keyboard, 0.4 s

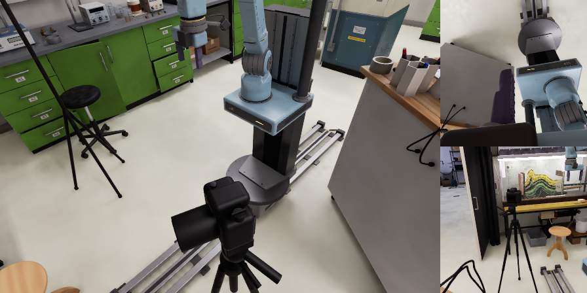R -78 291 671, 0 100 0, -69 0 72, 72. Base. Camera 1565, -4 67 74, 100 6 0

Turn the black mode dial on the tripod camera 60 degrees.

B 67 -1 5.1
